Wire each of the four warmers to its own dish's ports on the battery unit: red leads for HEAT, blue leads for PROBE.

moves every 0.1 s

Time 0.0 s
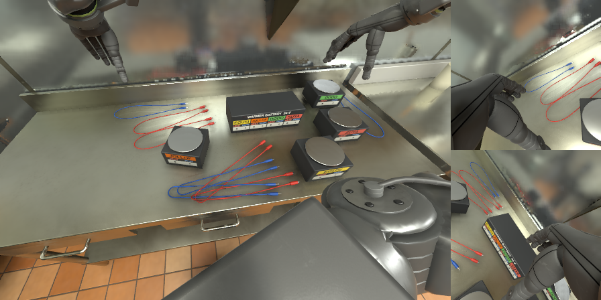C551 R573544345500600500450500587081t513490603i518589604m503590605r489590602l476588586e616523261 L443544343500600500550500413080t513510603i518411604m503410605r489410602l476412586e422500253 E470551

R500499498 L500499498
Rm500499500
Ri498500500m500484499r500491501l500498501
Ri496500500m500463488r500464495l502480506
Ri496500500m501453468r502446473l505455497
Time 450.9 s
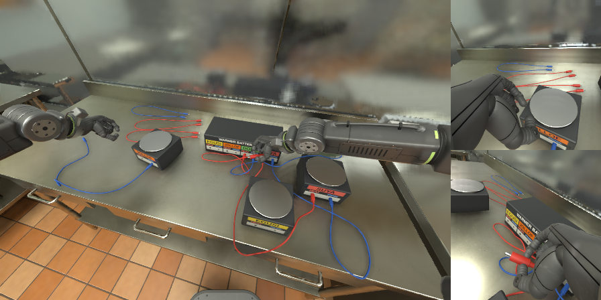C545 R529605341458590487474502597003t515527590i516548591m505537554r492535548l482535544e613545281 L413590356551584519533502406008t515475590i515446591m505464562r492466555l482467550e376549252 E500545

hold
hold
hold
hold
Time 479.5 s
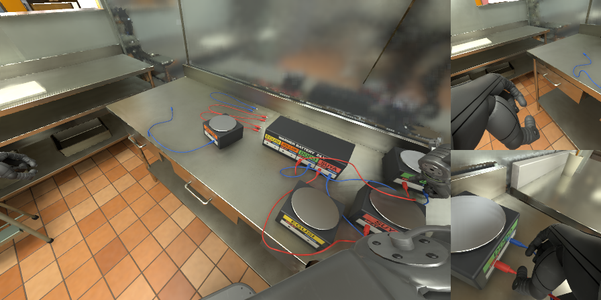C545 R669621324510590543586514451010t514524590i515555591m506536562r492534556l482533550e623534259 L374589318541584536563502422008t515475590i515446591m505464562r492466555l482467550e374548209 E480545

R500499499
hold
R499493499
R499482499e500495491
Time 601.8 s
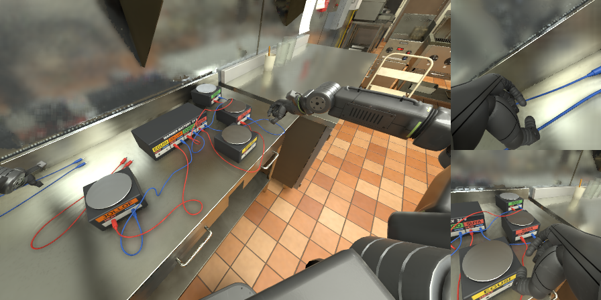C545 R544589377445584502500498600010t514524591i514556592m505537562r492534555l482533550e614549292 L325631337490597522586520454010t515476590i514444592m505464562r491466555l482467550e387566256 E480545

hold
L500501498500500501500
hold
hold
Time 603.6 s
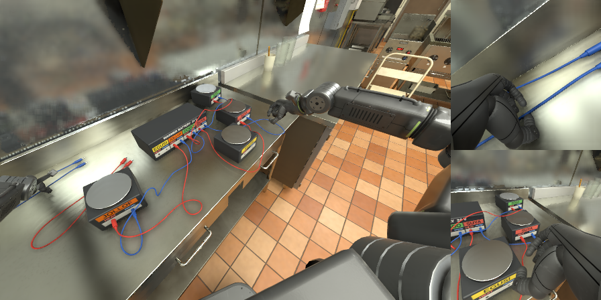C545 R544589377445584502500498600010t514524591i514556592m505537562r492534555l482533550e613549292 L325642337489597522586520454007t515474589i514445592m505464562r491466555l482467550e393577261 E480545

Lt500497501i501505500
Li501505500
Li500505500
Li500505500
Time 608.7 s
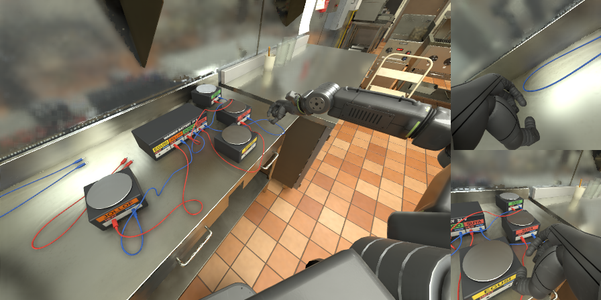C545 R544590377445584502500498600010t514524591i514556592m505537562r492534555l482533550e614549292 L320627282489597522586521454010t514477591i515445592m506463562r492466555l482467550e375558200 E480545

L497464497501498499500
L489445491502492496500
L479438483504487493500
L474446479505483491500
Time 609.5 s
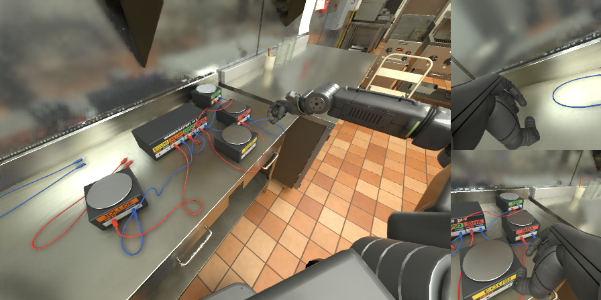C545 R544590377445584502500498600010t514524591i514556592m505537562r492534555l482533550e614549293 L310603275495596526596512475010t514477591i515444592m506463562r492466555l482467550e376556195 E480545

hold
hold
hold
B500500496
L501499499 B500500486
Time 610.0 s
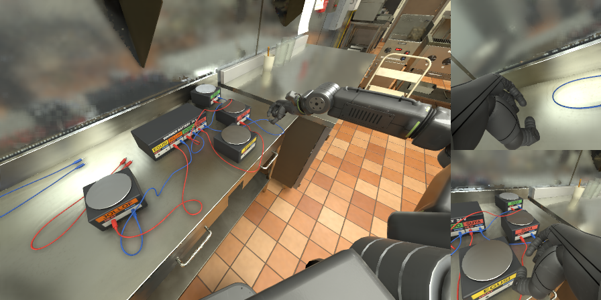C545 R544590377445584502500498600010t514524591i514556592m505537562r492534555l482533550e613549293 L309603275495596527596512476010t514477591i515444592m506463562r492466555l482467550e377556194 E480545

B499500472
B499500458
L502498499 B499499446
B499499437
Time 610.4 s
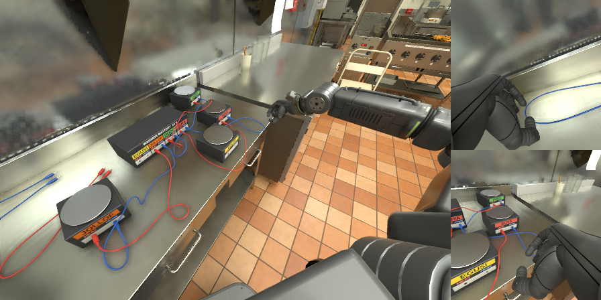C545 R544589377445584502500498600010t514524591i514556592m505537562r492534555l482533550e612549295 L310603275495596527596512476010t514477591i515444592m506463562r492466555l482467550e377556192 E480545

B498499430
B498500426
B498500426
B499500429
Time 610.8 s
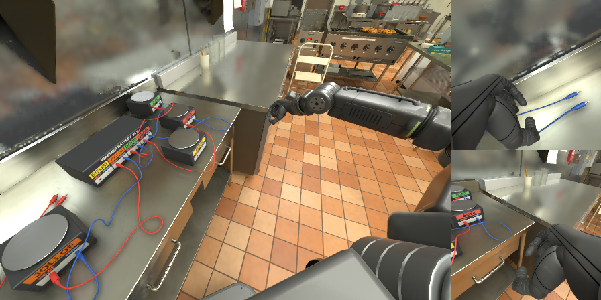C545 R544590377445584502500498600010t514524591i514556592m505537562r492534555l482533550e611549295 L309603275494596526596512476010t514477591i515444592m506463562r492466555l482467550e377556191 E480545

B499499436
B499499445
B499500457
B499500470
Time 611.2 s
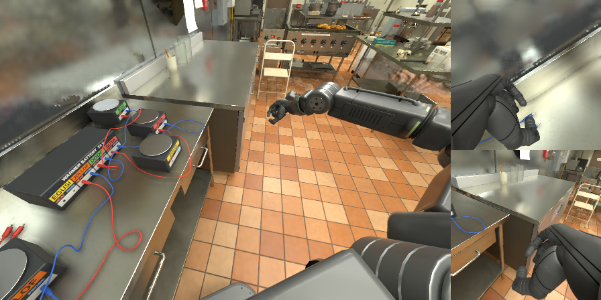C545 R544590377445584502500498600010t514524591i514556592m505537562r492534555l482533550e613549292 L309603275494596526596512476010t514477591i515444592m506463562r492466555l482467550e376556194 E480545

B499500485
hold
hold
hold
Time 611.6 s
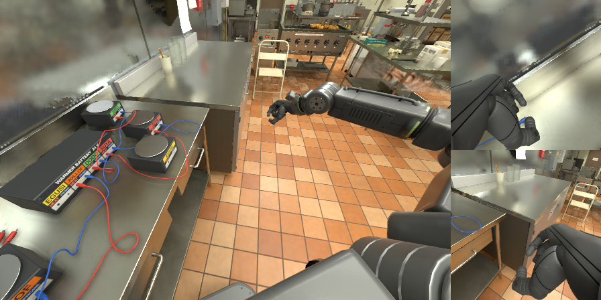C545 R544589377445584502500498600010t514524591i514556592m505537562r492534555l482533550e614549293 L309603275495596526596512476010t514477591i515444592m506463562r492466555l482467550e377556195 E480545

hold
hold
hold
E504500
E524500
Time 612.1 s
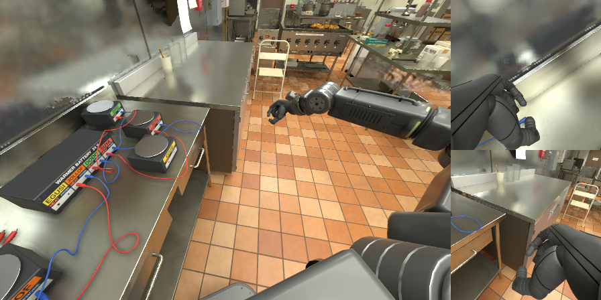C545 R544590377445584502501498600010t514524591i514556592m505537562r492534555l482533550e614549292 L310603275495596526596512476010t514477591i515444592m506463562r492466555l482467550e376556195 E480545

E554500
E584500
E599500
E594500
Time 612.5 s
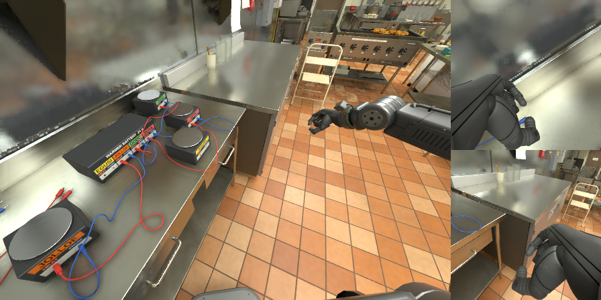C545 R585590359448584517529498596010t514524591i514556592m505537562r492534555l482533550e627549258 L331603328502596527586512450010t514477591i515444592m506463562r492466555l482467550e372556232 E497545

E567500
hold
hold
hold
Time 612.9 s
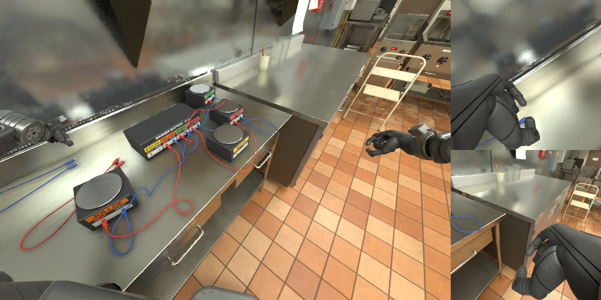C545 R613590337453584529550498587010t514524591i514556592m505537562r492534555l482533550e631549229 L358603364508596526572512432010t514477591i515444592m506463562r492466555l482467550e376556261 E510545

hold
hold
hold
L487496497501493496500
L472495496502485492500
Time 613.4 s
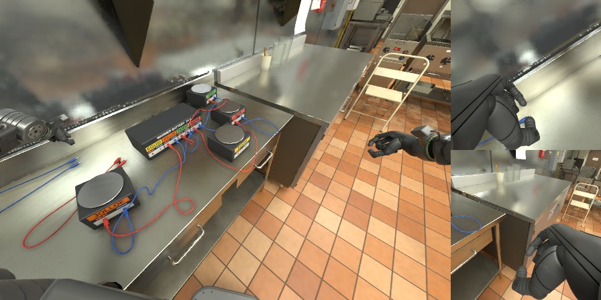C545 R613590336454584529550498586010t514524591i514556592m505537562r492534555l482533550e631549228 L358603365509596526573512432010t514477591i515444592m506463562r492466555l482467550e377556262 E510545

L455503494504477487500
L446516493506472484500
L446536493507471484500
L450553493507473487500
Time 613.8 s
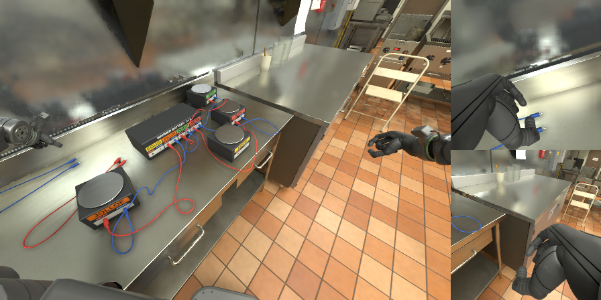C545 R613590336454584529550498586010t514524591i514556592m505537562r492534555l482533550e631549228 L341609363517592535591499458010t514477591i515444592m506463562r492466555l482467550e378556266 E510545

L463563494506480491500
L475565495505486495500
L486557497
L493545497
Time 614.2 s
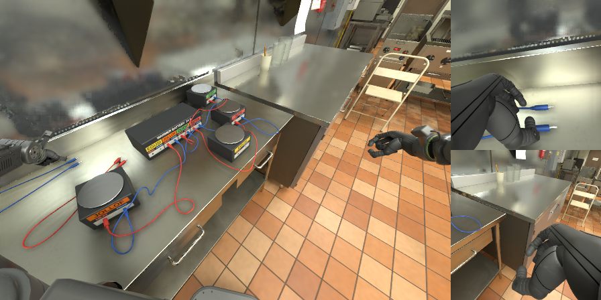C545 R613590336454584529550498586010t514524591i514556592m505537562r492534555l482533550e631549228 L333628363518589542596495471010t514477591i515444592m506463562r492466555l482467550e382560274 E510545

L497529498501498500500
hold
hold
hold
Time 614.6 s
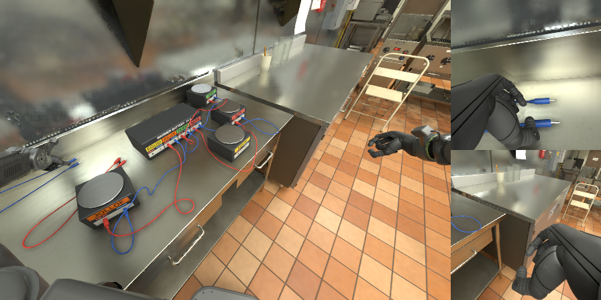C545 R613590336454584529550498586010t514524591i514556592m505537562r492534555l482533550e631549228 L333634362517589543596495472010t514477591i515444592m506463562r492466555l482467550e384564278 E510545

hold
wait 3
L502499499
hold
hold
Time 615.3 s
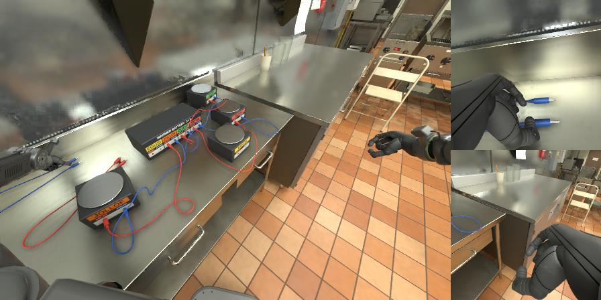C545 R613590336454584529550498586010t514524591i514556592m505537562r492534555l482533550e631549228 L333634362517589542596495472010t514477591i515444592m506463562r492466555l482467550e384564278 E510545

hold
hold
L501480499
L504461500500501500500
L514441500500504500500
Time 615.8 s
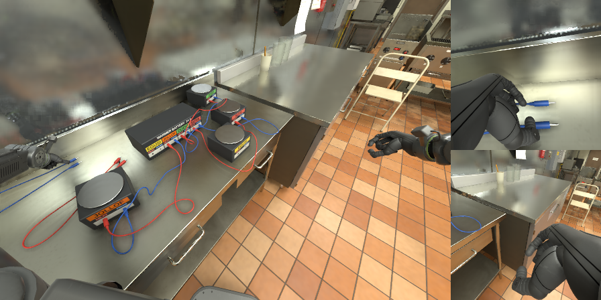C545 R613590336454584529550498586010t514524591i514556592m505537562r492534555l482533550e631549228 L333630363517589542596495472010t514477591i515444592m506463562r492466555l482467550e382562276 E510545

L528430501501509500500
L544430502502514501500
L559437503503519501500
L571453504503523501500
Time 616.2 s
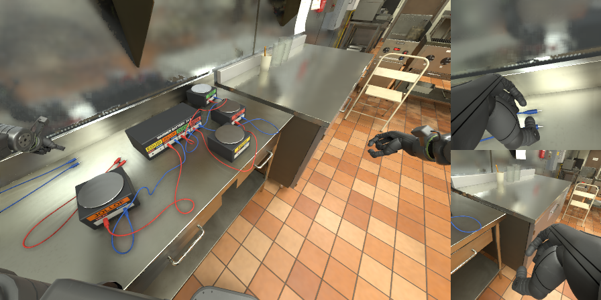C545 R613589336454584529550498586010t514524591i514556592m505537562r492534555l482533550e631549228 L345609364521589541592496461010t514477591i515444592m506463562r492466555l482467550e377556264 E510545

L580468505503526500500
L585482506503528499500
L588491506503529499500
L589496506503529499500
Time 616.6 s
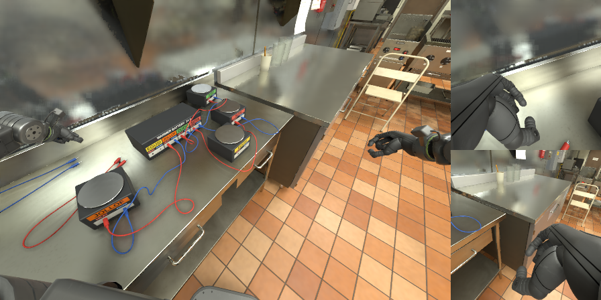C545 R613590336454584529550498586010t514524591i514556592m505537562r492534555l482533550e631549228 L370601365532588537578498437010t514477591i515444592m506463562r492466555l482467550e376555259 E510545

L590497506503529498500
L590494506503529498500
L590491506503529498500
L589485506503529498500
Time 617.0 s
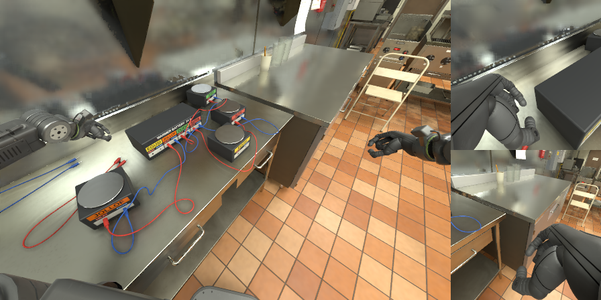C545 R613590336454584529550498586010t514524591i514556592m505537562r492534555l482533550e631549228 L398600367542586528555500417010t514477591i515444592m506463562r492466555l482467550e376555261 E510545

Re499500501 L587481506503528497500e508496526
Re499500501 L582478506502526497500e509494529
L574477505502524498500e512493529
L560480504502520498500e511494526
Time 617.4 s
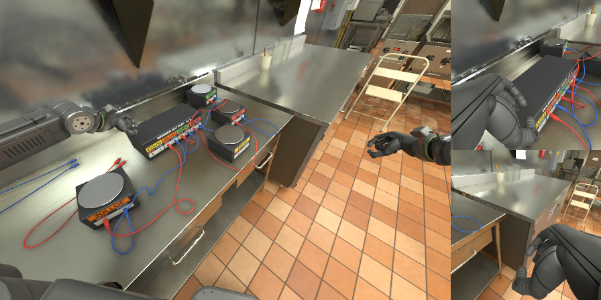C545 R613590336454584529550498586010t514524591i514556592m505537562r492534555l482533550e631549228 L424594369550585517529501404010t514477591i515444592m506463562r492466555l482467550e379554269 E510545

L546483502501515498500e509495520
L529489501501510499500e507495514
hold
hold
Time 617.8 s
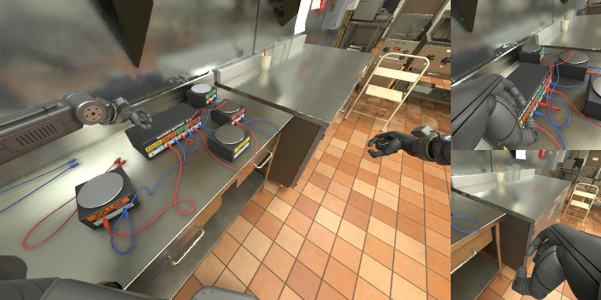C545 R613590336454584529550498586010t514524591i514556592m505537562r492534555l482533550e631549228 L436590369553584511517502401010t514477591i515444592m506463562r492466555l482467550e381552274 E510545

hold
L500499499500500499500
hold
hold
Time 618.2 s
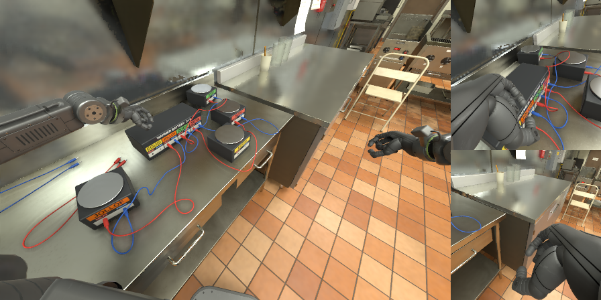C545 R613590336454584529550498586010t514524591i514556592m505537562r492534555l482533550e631549228 L437589369554584510516502401010t514477591i515444592m506463562r492466555l482467550e381552275 E510545

L484505496500497501500
L468510494500494502500
L447516491499490503500
L433520488499487504500
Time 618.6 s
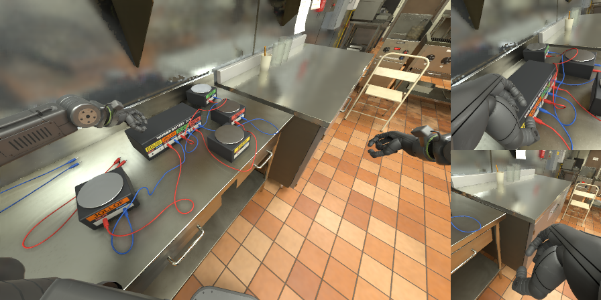C545 R613590336454584529550498586010t514524591i514556592m505537562r492534555l482533550e631549228 L429592368552585513521502402010t514477591i515444592m506463562r492466555l482467550e379553271 E510545

L424521487498486504500
L420520486498485505500
L418517486497484505500
L418514486497484505500
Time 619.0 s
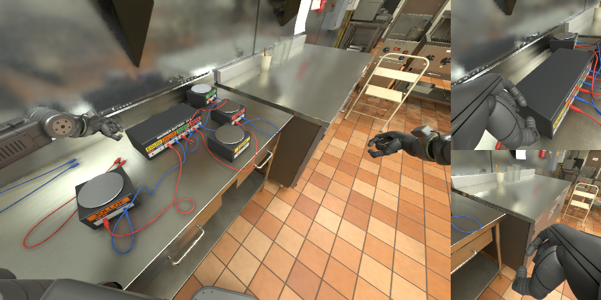C545 R613590336454584529550498586010t514524591i514556592m505537562r492534555l482533550e631549228 L404598365545587519536502407010t514477591i515444592m506463562r492466555l482467550e376555261 E510545

L417509486497484505500
L417505486497484505500
L416502486497484505500
L416500486497484505500
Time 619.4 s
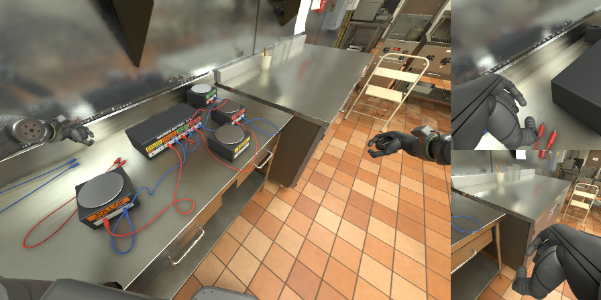C545 R613590336454584529550498586010t514524591i514556592m505537562r492534555l482533550e631549228 L378601362538590523551501414010t514477591i515444592m506463562r492466555l482467550e375556256 E510545

L416500486497484504500
L416500486497484504500
L417503487497484504500
L419507487496484504500
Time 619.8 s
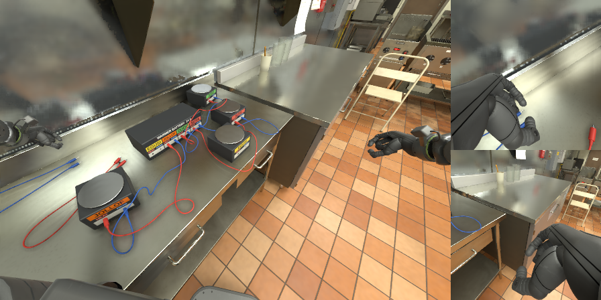C545 R613590336454584529550498586010t514524591i514556592m505537562r492534555l482533550e631549228 L351602358530592526565500424010t514477591i515444592m506463562r492466555l482467550e376555258 E510545

L426513488496485504500
L437520490497487504500
L457525493498491503500
L476526496
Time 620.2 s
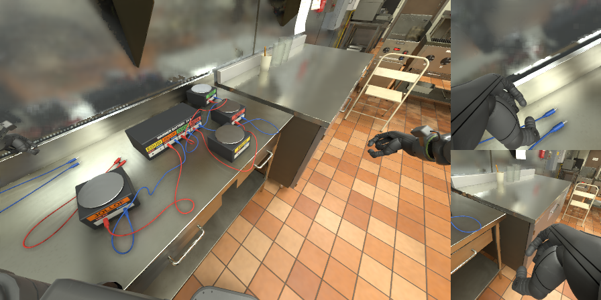C545 R613590336454584529550498586010t514524591i514556592m505537562r492534555l482533550e631549228 L330607355524593526575499434010t514477591i515444592m506463562r492466555l482467550e378556267 E510545

L489520498500497502500
hold
hold
hold
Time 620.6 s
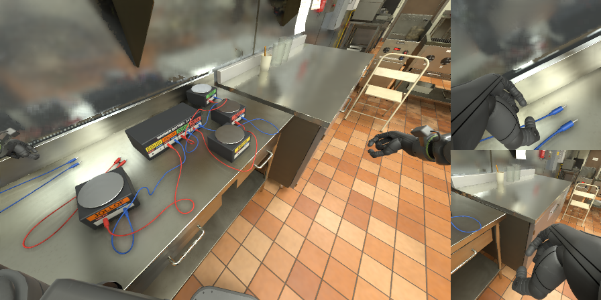C545 R613590336454584529550498586010t514524591i514556592m505537562r492534555l482533550e631549228 L327613355522594526577500436010t514477591i515444592m506463562r492466555l482467550e379558269 E510545

hold
L503502501500496499500
L505506503501492498500
L510518507503481496500
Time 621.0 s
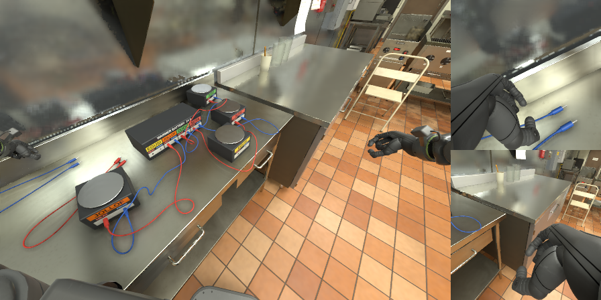C545 R613590336454584529550498586010t514524591i514556592m505537562r492534555l482533550e631549228 L327613355522594527579499438010t514477591i515444592m506463562r492466555l482467550e379558270 E510545

L515531510505472494500
L517539513507467493500
L517541512507469494500
L512539509506477495500
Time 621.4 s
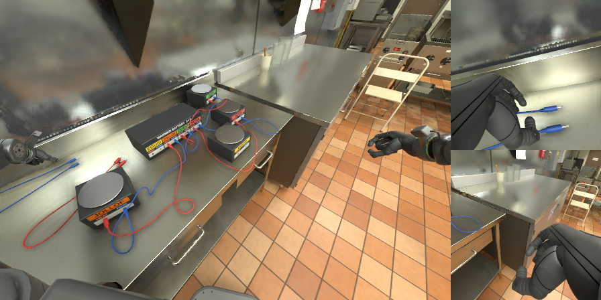C545 R613590336454584529550498586010t514524591i514556592m505537562r492534555l482533550e631549228 L331624359518591538594496466010t514477591i515444592m506463562r492466555l482467550e380560272 E510545

L508536504
L503525501
hold
L501504499500499500500
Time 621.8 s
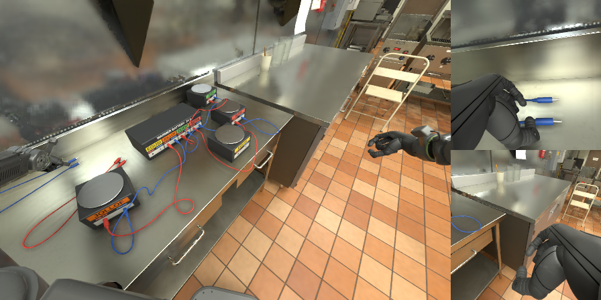C545 R613590336454584529550498586010t514524591i514556592m505537562r492534555l482533550e631549228 L333633361516589543597495476010t514477591i515444592m506463562r492466555l482467550e382563276 E510545

hold
hold
hold
L503505503500502500500
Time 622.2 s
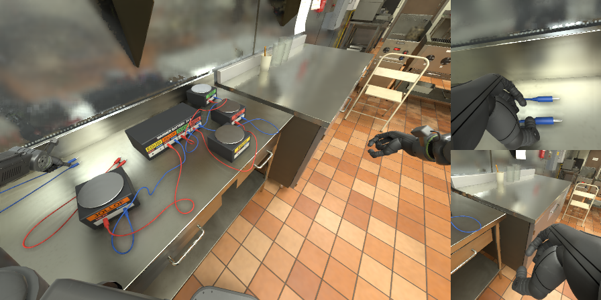C545 R613590336454584529550498586010t514524591i514556592m505537562r492534555l482533550e631549228 L333634361515589543597495477010t514477591i515444592m506463562r492466555l482467550e383563276 E510545

L506510506500504500500
L507517508500504500500
L506519506500503500500
L504519504
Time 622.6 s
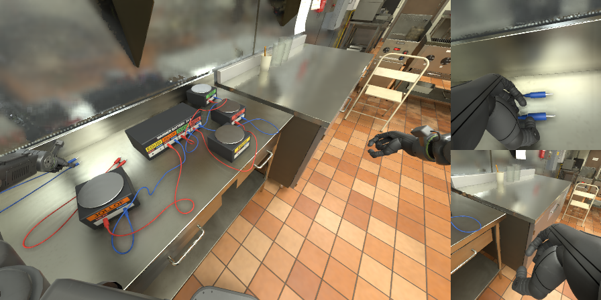C545 R613590336454584529550498586010t514524591i514556592m505537562r492534555l482533550e631549228 L335638363517589542596494473010t514477591i515444592m506463562r492466555l482467550e385566279 E510545

L502516501
hold
L501505499
hold
